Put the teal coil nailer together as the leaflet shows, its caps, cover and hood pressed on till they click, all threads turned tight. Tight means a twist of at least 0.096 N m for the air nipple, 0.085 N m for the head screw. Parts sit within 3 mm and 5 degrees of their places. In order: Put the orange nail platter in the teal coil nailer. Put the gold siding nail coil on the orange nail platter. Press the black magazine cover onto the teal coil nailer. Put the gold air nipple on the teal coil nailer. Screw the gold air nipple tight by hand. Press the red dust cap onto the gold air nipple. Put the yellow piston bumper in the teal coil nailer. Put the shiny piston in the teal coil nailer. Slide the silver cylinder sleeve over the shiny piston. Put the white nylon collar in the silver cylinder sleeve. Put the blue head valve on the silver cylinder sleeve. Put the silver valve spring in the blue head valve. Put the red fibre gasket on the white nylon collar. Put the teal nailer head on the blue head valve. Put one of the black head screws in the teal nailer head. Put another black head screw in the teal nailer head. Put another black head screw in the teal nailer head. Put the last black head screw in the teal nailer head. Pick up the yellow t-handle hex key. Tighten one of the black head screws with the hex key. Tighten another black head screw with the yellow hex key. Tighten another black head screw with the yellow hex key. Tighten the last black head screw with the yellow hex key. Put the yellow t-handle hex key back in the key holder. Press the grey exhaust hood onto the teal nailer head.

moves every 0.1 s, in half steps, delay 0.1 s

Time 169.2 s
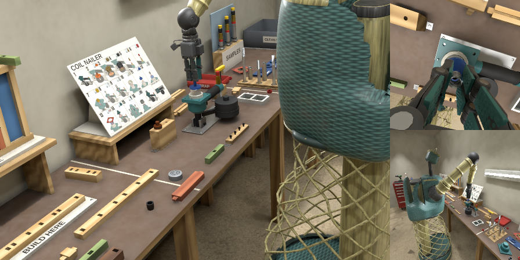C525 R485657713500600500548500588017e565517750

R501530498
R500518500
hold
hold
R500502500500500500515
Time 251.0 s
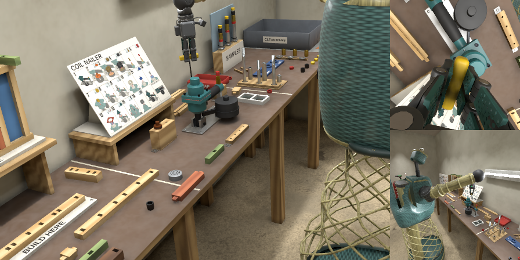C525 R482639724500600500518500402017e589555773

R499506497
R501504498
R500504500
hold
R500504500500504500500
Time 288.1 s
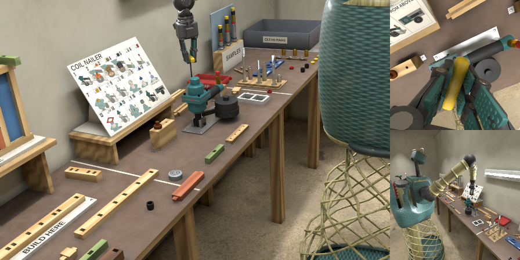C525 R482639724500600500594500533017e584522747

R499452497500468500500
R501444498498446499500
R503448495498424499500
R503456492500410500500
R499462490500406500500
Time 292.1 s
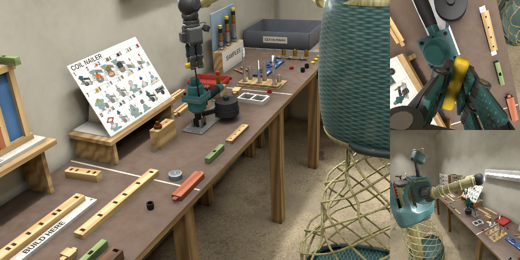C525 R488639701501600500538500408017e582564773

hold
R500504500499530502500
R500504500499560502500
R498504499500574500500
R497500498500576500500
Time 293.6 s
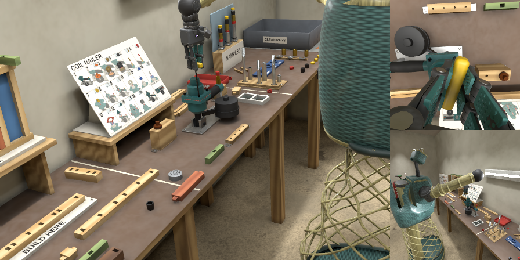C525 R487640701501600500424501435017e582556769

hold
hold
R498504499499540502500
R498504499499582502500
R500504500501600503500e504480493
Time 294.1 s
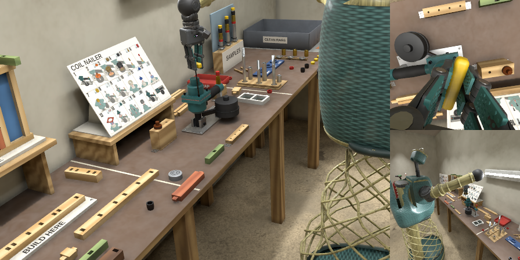C525 R487640701501600500412501452017e582555769

R500504500501602503500
R500504500499602502500
R498504499499602502500
R499504497500602500500
R499504497500602500500
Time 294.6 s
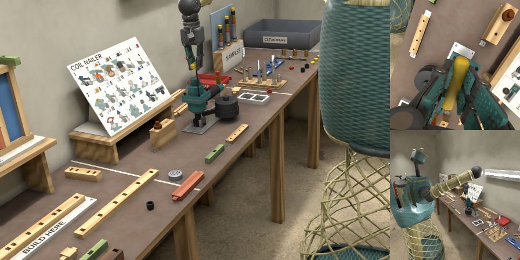C525 R488640701501600500410500543017e582548766

R499504497499602502500
R501504498499602502500
R501504498501602503500
R499504497502602501500
R499504497500602500500e498470477
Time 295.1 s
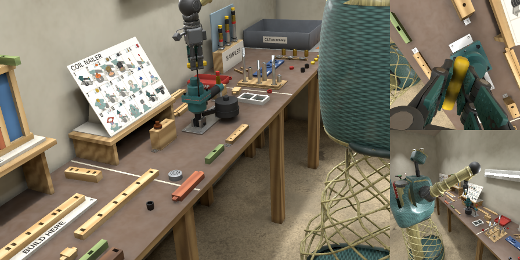C525 R488640701500600500482500598017e582539760

R498504499500602500500
R500504500499602502500
R499504497501602503500
R499504497502602501500
R498504499501602498500
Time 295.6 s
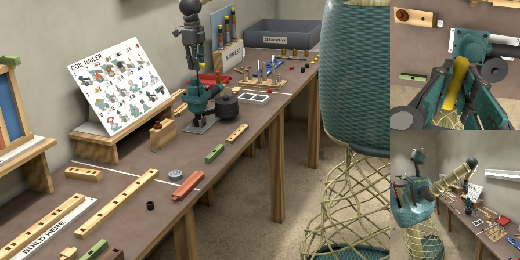C525 R488640701500600500569501572017e582529753

R498504499500602500500
R499504497502602501500
R499504497503602499500
R499504497501602498500
R498504499500602500500
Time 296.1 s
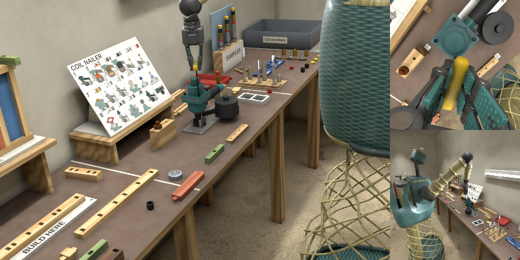C525 R488640701500600500599500485017e580517740

R498504499500602500500
R498504499500602500500
R498504499501596498500
R498504499503560499500
R499504497503522499500
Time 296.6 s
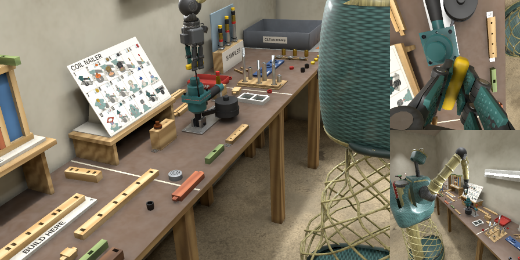C525 R488640701500600499550499413017e578506723

hold
hold
R500494500500494500500
R500488500500484500500
R501488498500448500500
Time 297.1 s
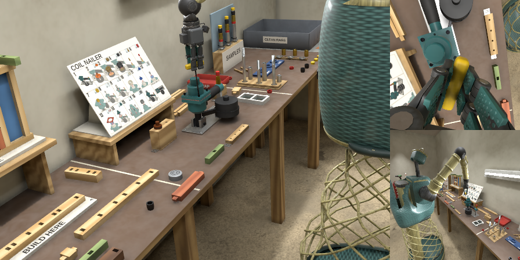C525 R487640700500600500549500413017e577505720

R504494498500412500500
R503500499499394502500
R502502501499390502500
R502500501500390500500
R501498498500390500500
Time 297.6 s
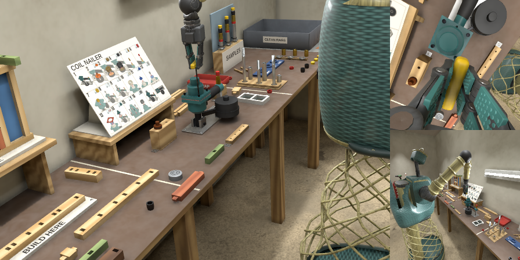C525 R488639701500600500598500479017e581513736

R501500498500392500500
R502500501500392500500
R502500501500390500500
R500500500500392500500
R500500500500392500500
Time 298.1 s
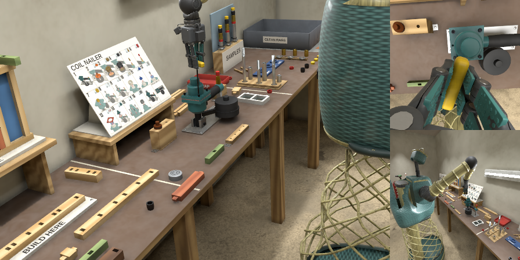C525 R488639701500600500569500572017e583527752

R499500502500390500500
R499500502499390502500
R499500502500392500500
R500500500500392500500
R498500499500390500500
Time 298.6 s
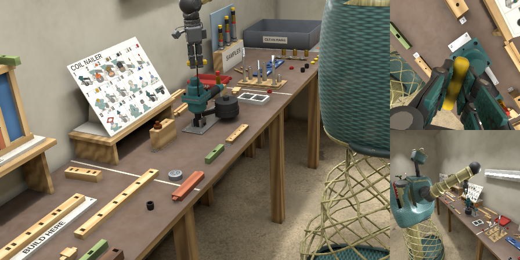C525 R488638701500600500476500597017e584539761

R498500499500392500500
R497500501500394500500
R497500501500396500500
R498500499500396500500
R499500497500396500500
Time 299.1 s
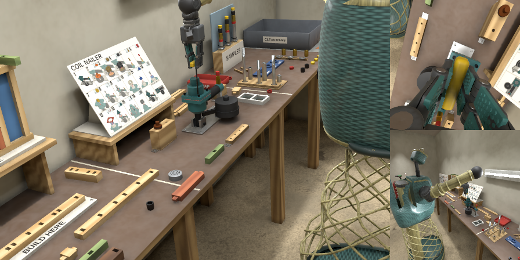C525 R487639702500600500405500533017e583549766

R499500497500396500500
R497500498500396500500
R497500498500396500500
R499498497500396500500
R501500498500396500500
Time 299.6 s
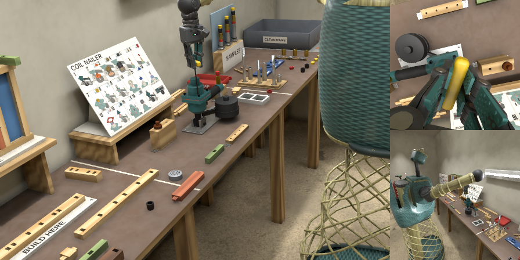C525 R487639701500600500419500441017e582556769

R501500498500418500500
R499500497500460500500
R499498497500490500500
hold
hold
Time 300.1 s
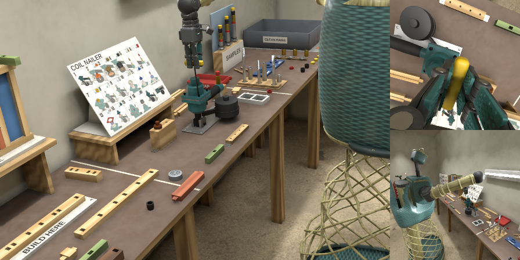C525 R487639701500600500455500411017e582559771

R502502501
R502504501
R503506499
R501508498
R501506498500512500500
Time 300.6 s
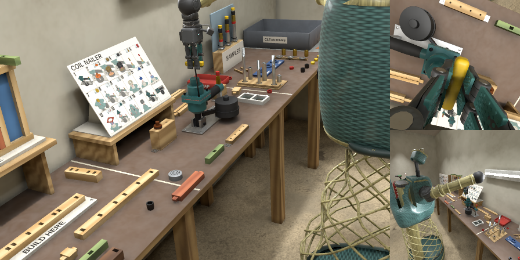C525 R487640701500600500455500411017e582559771

R500502500500526500500
R500500500500532500500
R500502500500538500500
R500502500500562500500
R500502500500588500500
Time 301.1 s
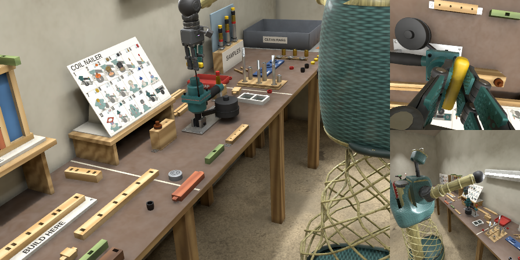C525 R487640701500600500432500427017e582558771

R501502498500602500500
R501502498502604501500
R501502498500604500500e501480491
R500502500500604500500
R500502500500604500500
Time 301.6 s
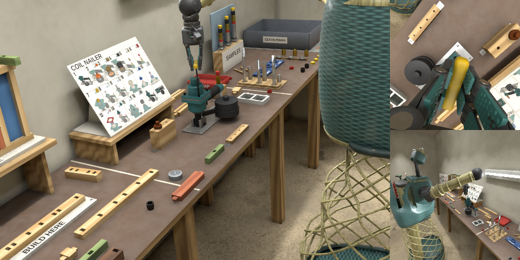C525 R488640702500600500401500512017e583552768

R501502498500604500500
R501502498502604501500
R501502498502604501500
R499502497500604500500
R499502497500604500500
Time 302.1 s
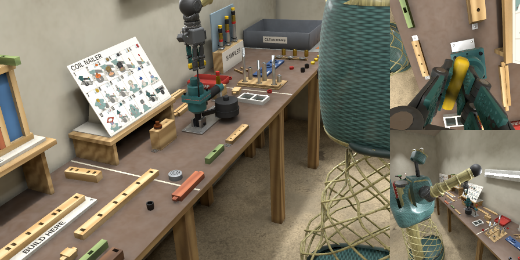C525 R488640701500600500454500589017e583544764

R498502499502604501500
R498502499502604501500
R498502499502604501500
R500502500502604501500e497464472
R500502500502604501500
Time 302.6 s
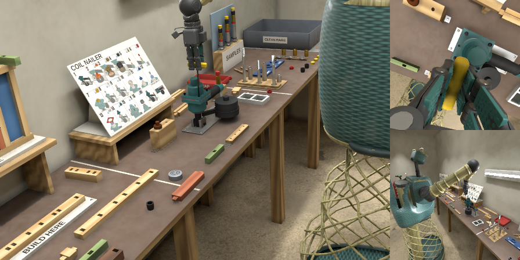C525 R488641701500600499547501588017e583534757

R499502502503604499500
R497502501503604499500
R498502499504604498500
R500502500504604498500
R500504500503604499500
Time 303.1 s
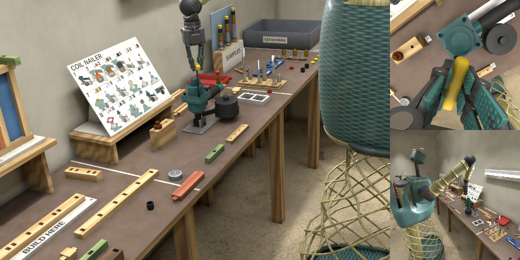C525 R488641701500600499599500511017e582524748

R500504500504604498500
R500504500504604498500
R500504500502604497500
R500504500504596498500
R500504500504562498500
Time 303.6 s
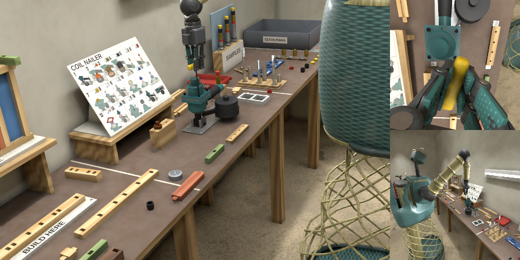C525 R488641701499600498566500425017e580511732

hold
R502502501502504497500
hold
R502502501
hold
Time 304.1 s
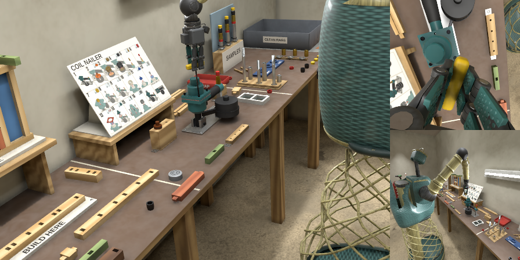C525 R488641701499600499550500414017e579507726

R502494501502494497500
R502488501502484497500
R503488499501448498500
R502494497502410501500
R501500498500392500500
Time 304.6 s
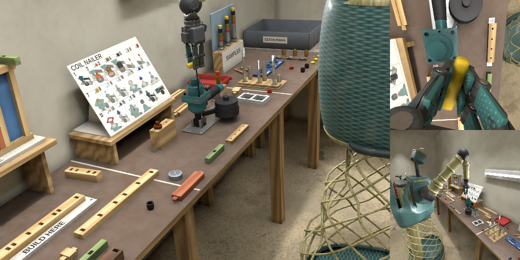C525 R488639701500600500571500430017e580509729

R500500500500390500500
R501500498500390500500
R501498498500390500500
R501498498500392500500
R500500500499392502500
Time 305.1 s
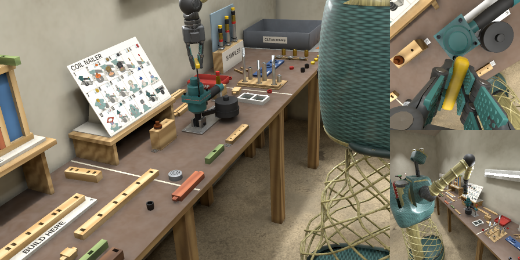C525 R489639701500600500597500524017e582522746

R500500500499390502500
R500500500500390500500
R500500500500392500500
R497500501500392500500
R499500502500390500500
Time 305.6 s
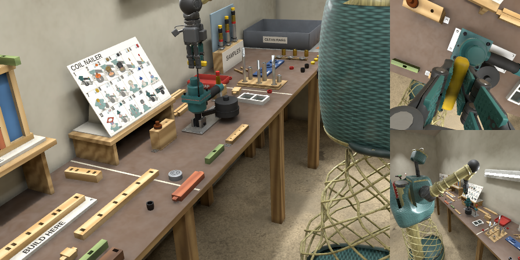C525 R488639701500600500531500595017e583535758

R499500502500390500500
R499500502500392500500
R498500499500394500500
R498500499500396500500
R498498499500396500500
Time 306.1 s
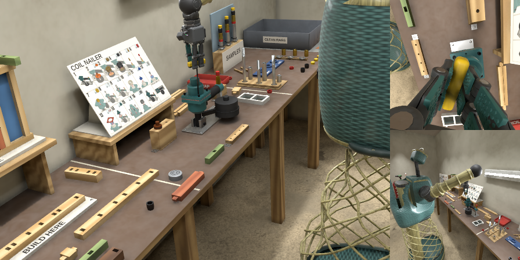C525 R488639702500600500436500577017e583545765

R498500499500396500500
R498500499500396500500
R498500499500396500500
R498500499500396500500
R499500497500396500500
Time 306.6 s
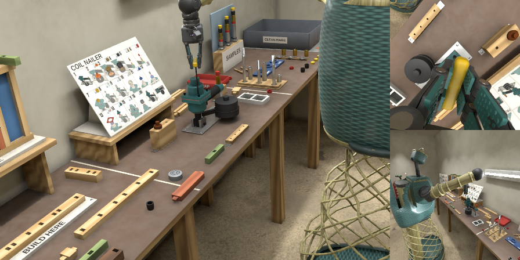C525 R487639702500600500400500492017e583553769

R499500497500396500500
R499500497500396500500
R499498497500396500500
R499500497500416500500
R499500497500456500500
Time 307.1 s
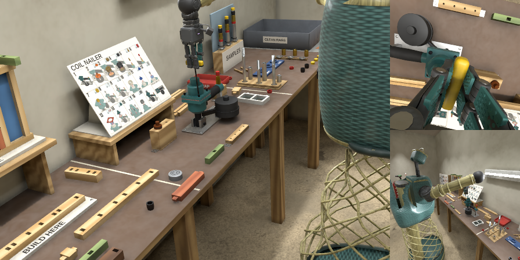C525 R487639701500600500449500414017e582559771

hold
hold
R501500498500500500500
R501502498
R500506500
R500508500500502500500
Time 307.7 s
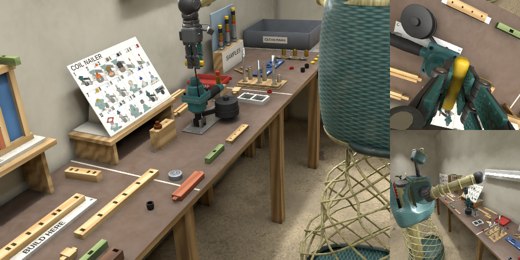C525 R487639701500600500459500409017e582560771

R500508500500514500500
R500504500500526500500
R500502500500532500500
R500502500502538501500
R501502498502562501500e501494498
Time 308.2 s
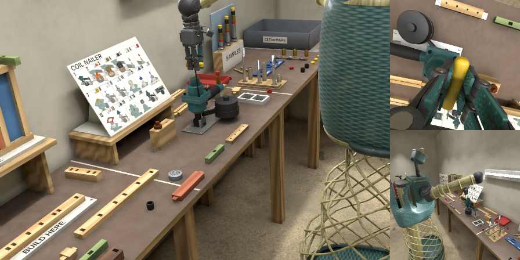C525 R487641701500600500445500416017e582560771

R500502500502588501500
R500502500500602500500
R500502500500604500500
R500502500502604501500
R500502500502604501500
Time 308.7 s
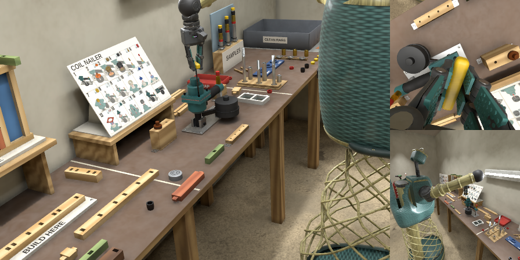C525 R488641701500600500402500479017e582555769

R501502498502604501500
R501502498502604501500
R501502498500604500500
R501502498500604500500
R501502498502604501500
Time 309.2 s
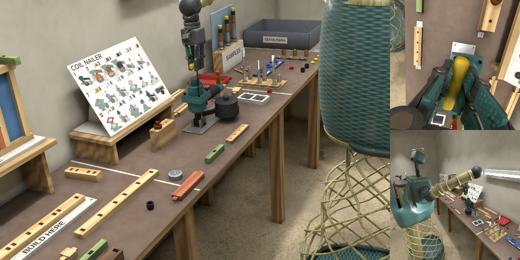C525 R488641701500600500427500568017e583548766

R499502497502604501500
R498502499500606500500e499472483
R498502499500606500500
R498502499502604501500
R498502499502604501500
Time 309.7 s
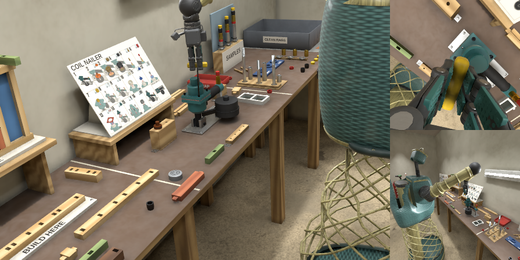C525 R488641701500600500506500600017e583539761

R498502499502604501500
R498502499502604501500
R500502500503604499500
R500502500503604499500
R498504499503604499500
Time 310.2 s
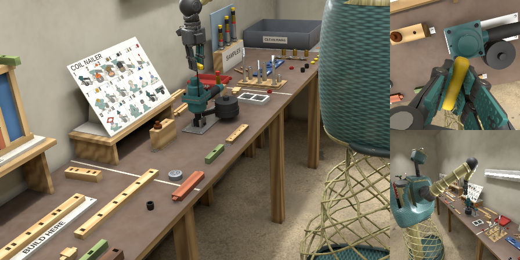C525 R488641701500600499590501543017e582528752

R498504499503604499500
R498504499501604498500
R500504500501604498500
R500504500501604498500
R498504499504598498500
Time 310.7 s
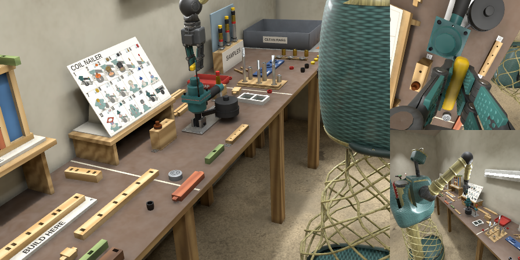C525 R488641701499600499586500450017e580516739

R498504499504562498500
hold
hold
hold
R500494500501494498500
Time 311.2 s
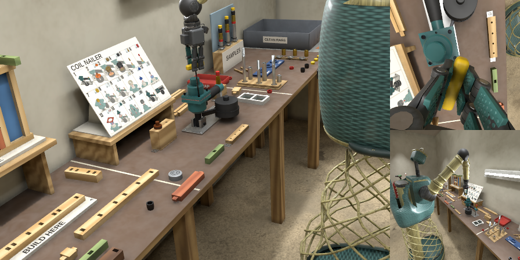C525 R488641701499600500554500416017e579509729

R501488498503484499500
R501488498503448499500
R501494498500412500500
R502500501500394500500
R502502501500392500500
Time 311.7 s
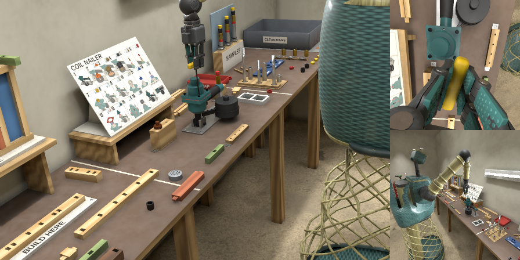C525 R488639700500600500581501441017e580513736

R501498498500390500500
R502498497500390500500
R501500498500390500500
R499500502500392500500
R499500502500392500500
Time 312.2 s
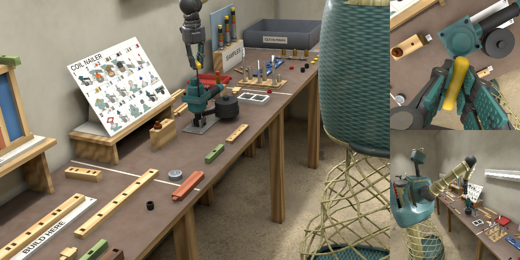C525 R488639701500600501593500538017e582527751

R500500500500390500500
R500500500500390500500
R500500500500390500500
R500500500498390499500
R499498502500392500500
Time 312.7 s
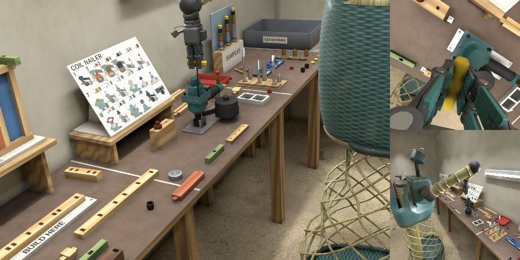C525 R488639701500600501516500599017e583539761

R499500502500394500500
R498500499500394500500
R498500499500396500500
R498500499500396500500
R498500499500396500500
